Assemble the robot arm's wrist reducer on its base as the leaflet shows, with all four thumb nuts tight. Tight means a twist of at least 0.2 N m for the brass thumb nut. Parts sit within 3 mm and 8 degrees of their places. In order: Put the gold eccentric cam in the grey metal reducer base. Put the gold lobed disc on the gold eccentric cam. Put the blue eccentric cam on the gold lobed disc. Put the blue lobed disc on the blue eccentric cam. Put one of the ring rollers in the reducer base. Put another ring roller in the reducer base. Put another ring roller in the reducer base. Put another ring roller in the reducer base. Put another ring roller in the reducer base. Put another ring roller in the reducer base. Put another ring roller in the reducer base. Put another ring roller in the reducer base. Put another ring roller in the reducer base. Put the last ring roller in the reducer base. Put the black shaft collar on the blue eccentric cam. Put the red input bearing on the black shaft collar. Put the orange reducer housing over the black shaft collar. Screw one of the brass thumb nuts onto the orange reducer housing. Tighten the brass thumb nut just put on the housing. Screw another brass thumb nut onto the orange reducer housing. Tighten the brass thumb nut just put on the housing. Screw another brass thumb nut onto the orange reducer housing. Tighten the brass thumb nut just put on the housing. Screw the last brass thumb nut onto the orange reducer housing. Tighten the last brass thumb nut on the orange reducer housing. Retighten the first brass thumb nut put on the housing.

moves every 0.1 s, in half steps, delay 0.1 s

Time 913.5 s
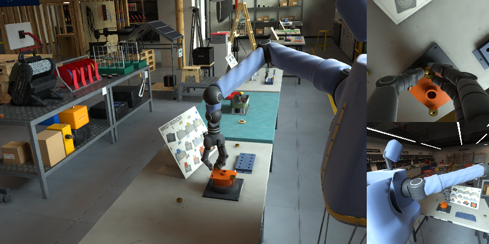C519 R530689623500600500589500547015t500481676i515517677m485519678e606560687

R501496497500592500500
R501496497500594500500
R501496497500594500500e504512503
R501496497500594500500
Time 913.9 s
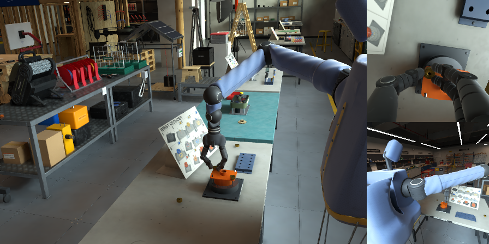C519 R531689624500600500598500479015t500481676i515517677m485519678e607563688

R501496497501594502500
R501496497501594502500e506512504
R501496497500594500500
R501496497500594500500
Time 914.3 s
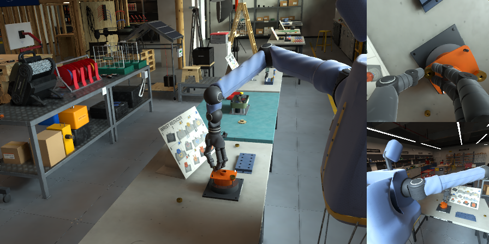C519 R531689624500600500554500416015t500481676i515517677m485518678e608564688

R501496497500594500500e506512504
R501496497500594500500
R500496496500594500500
R500496496501594502500e506510504
